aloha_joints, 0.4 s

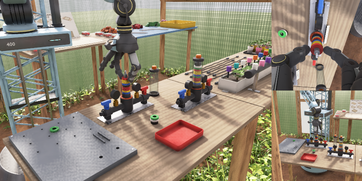R joints 2 48 49 108 -49 48 -126, 588 356 150, 0 -1 -100, -94 -33 0, 33, tips 0 -29 176, 30 124 157, 0 27 178, -30 124 157. Torso joints 520. Camera 1447 -19 459, -83 41 -37, 45 89 -2
[0.029, 0.838, 0.851, 1.877, -0.855, 0.845, -2.203, 0.21, 0.000, -0.029, 0.176, 0.030, 0.124, 0.157, 0.000, 0.027, 0.178, -0.030, 0.124, 0.157, 0.520]

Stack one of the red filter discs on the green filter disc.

[0.028, 0.839, 0.851, 1.877, -0.856, 0.845, -2.202, 0.10, 0.000, -0.022, 0.173, 0.030, 0.117, 0.163, 0.000, 0.015, 0.174, -0.030, 0.117, 0.163, 0.520]
